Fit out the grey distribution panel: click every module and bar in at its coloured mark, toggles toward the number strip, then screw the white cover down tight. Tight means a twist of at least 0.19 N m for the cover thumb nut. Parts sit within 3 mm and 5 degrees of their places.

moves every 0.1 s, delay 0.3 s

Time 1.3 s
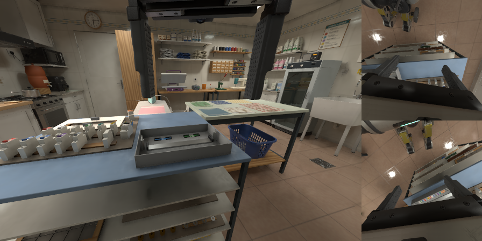C520 R504508287500600500400500508110e565474254 L418504279500600500400500508110e400484218 E505520

hold
R500498500 L500498500
R500494500e500494500 L500494500e500494500
R500488500e500487500 L500488500e500487500
R500482500e500482500 L500482500e500482500
R500477500e499480500 L500477500e501479501
R500475500e498479500 L500475500e502478501
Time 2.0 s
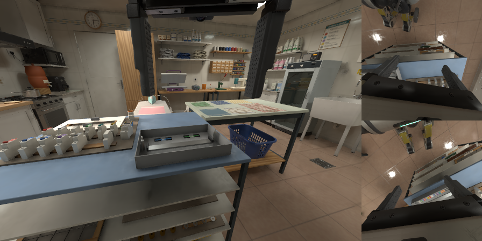C520 R504507287500600500400500508110e564474254 L418504279500600500400500508110e400484218 E505520

R500478500e499480500 L500478500e501479501
R500480500e500480500 L500480500e500480500
R500481500e500480500 L500481500e500480500
R500480500e500480500 L500480500e500480500
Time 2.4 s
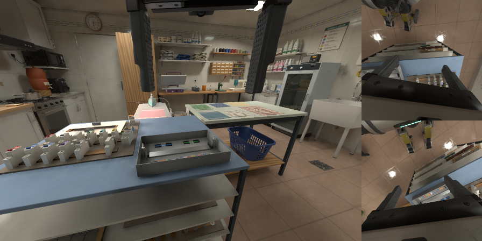C520 R504506287500600500400500508110e564475254 L418503279500600500400500508110e401484219 E505520

R500480500e500480500 L500480500e500480500
R500481500e501480500 L500481500e499481500
R500482500e501480500 L500481500e499481500
R500480500e500480500 L500480500e500480500
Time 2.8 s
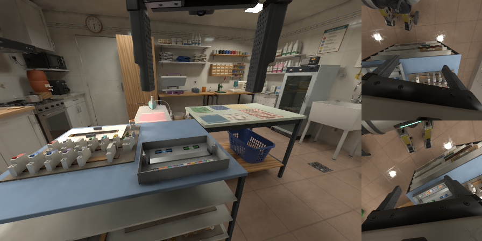C520 R504506287500600500400500508110e564475254 L418502279500600500400500508110e401484219 E505520

R500480500e500480500 L500480500e500480499
R500480500e500480500 L500481500e500480499
R500480500e500480500 L500481500e500480500
R500481500e500480500 L500481500e500480500
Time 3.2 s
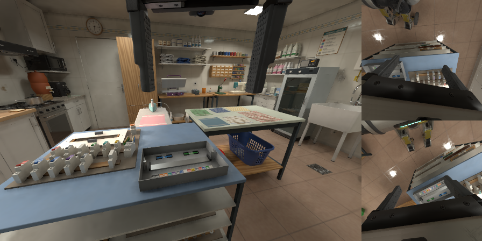C520 R504506287500600500400500508110e564474254 L418503279500600500400500508110e401483219 E505520

R500483500e501480500 L500482500e499481499
R500486500e502480500 L500486500e497483498
R500492500e502488500 L500492500e498489499
hold
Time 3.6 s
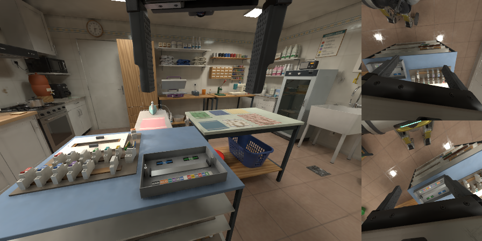C520 R504506287500600500400500508110e564474254 L418503279500600500400500508110e400483219 E505520

L500500500
hold
hold
hold
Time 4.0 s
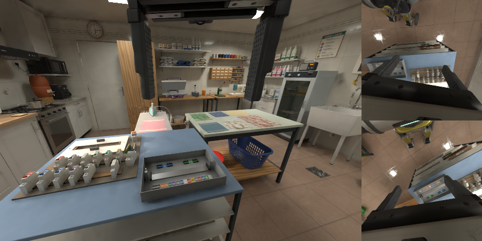C520 R504508287500600500400500508110e565474254 L418505279500600500400500508110e400484218 E505520

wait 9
R522500498
R538500497
R528500497
R508500499
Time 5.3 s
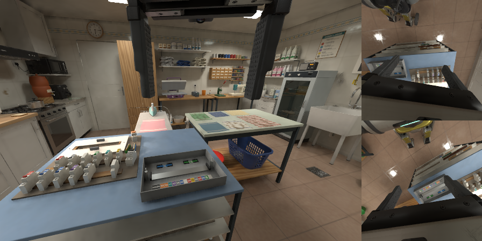C520 R508508287500600500400500508110e569474253 L418505279500600500400500508110e400484218 E505520

hold
hold
E500499
E500487
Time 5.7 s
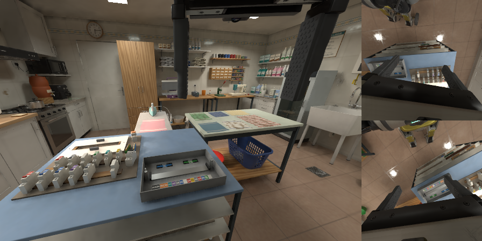C520 R514508286500600500400500508110e574475252 L418504279500600500400500508110e400484218 E505520

E500466
E500437
E506415
E553435
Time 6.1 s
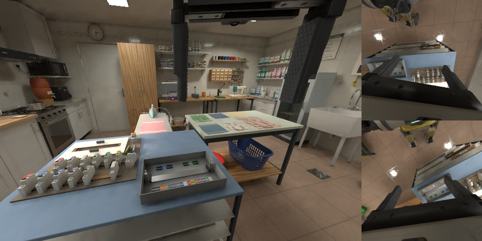C517 R514509286500600500400500508110e574476252 L418506279500600500400500508110e400485218 E505517

E602464
E641488
E658496
E615546
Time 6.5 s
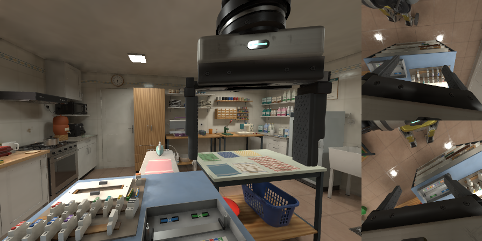C501 R525515283500600500404500527110e577483239 L429512294500600500404500527110e400491238 E516501

E563593
E523621
E507617
E502597
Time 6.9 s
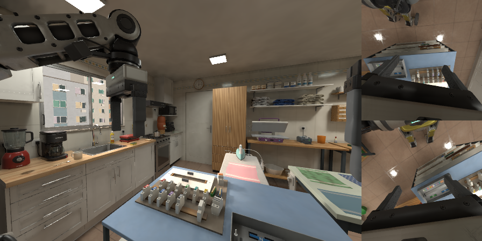C509 R549512262500600500431500572110e572479197 L473509320500600500431500572110e419488287 E547509

E501569
E501540
hold
hold
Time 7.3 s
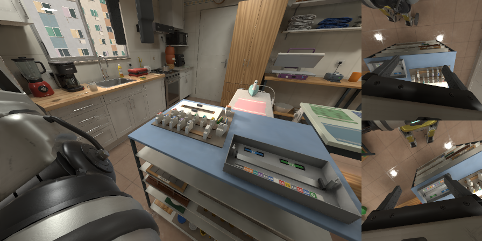C536 R550502261500600500432500574110e571469196 L475498321500600500432500574110e420478289 E548535

hold
hold
hold
hold
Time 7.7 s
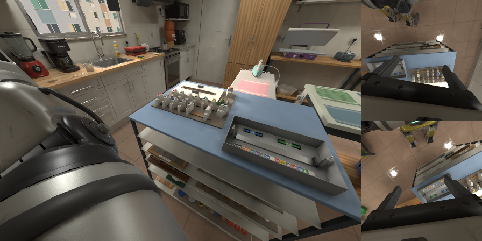C539 R550500261500600500432500574110e571468196 L475497321500600500432500574110e420477289 E548539

B500500501
B500500506
B500500516
B500500528
L499500500 B500500538
B500500547
L499500500 B500500555
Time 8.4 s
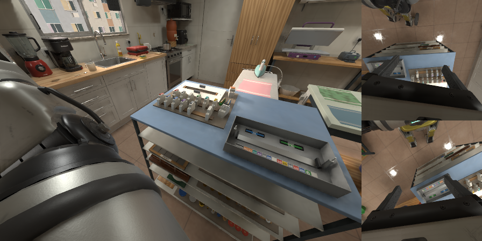C539 R550500262500600500432500574110e571468196 L475497321500600500432500574110e420477289 E548539

B500500562
B500500568
B500500573
B500500576
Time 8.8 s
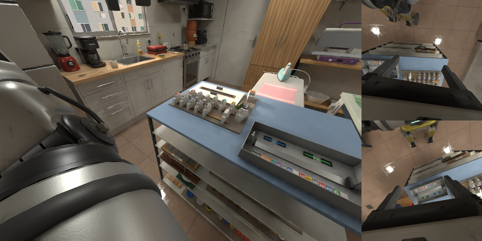C539 R550500261500600500432500574110e572468198 L475497321500600500432500574110e418477288 E548539

B500500577
B500500576
R500500501 B500500574
B500500571
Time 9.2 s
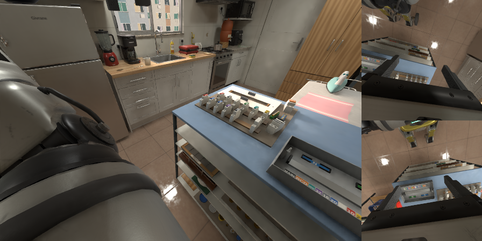C539 R550500262500600500432500574110e571468196 L475497321500600500432500574110e420477289 E548539

R500500500 B500500566
B500500560
B500500552
B500500544
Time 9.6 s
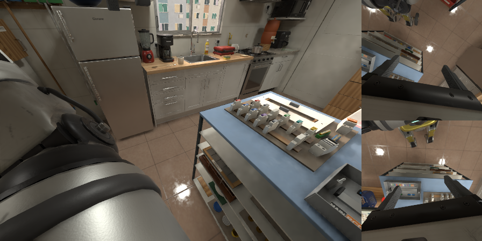C539 R550500262500600500432500574110e572468198 L475497321500600500432500574110e418477288 E548539

B500500534
B500500523
L501500500 B500500513
R501500499 B503500504
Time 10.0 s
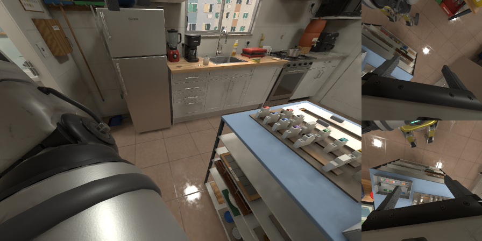C539 R550500262500600500432500574110e571468197 L475497321500600500432500574110e419477289 E548539

L501500500 B513500500
B527500499
B541500500
B551500500
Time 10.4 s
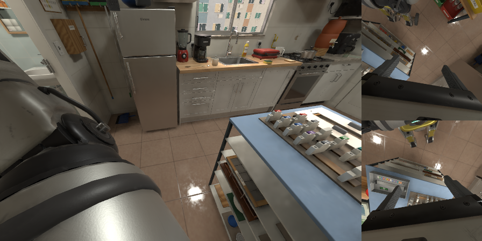C539 R550500261500600500432500574110e572468197 L475497321500600500432500574110e421477291 E548539

B556500500
B556500500
B551500501
B543500501
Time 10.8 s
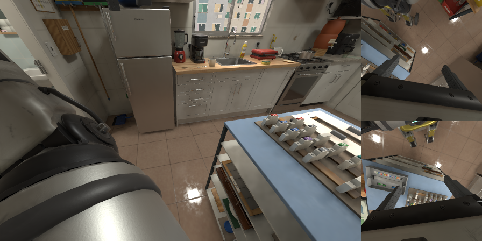C539 R550500261500600500432500574110e573468198 L475497321500600500432500574110e423477292 E548539

B531500500
B516500500
B503500498
B498500493
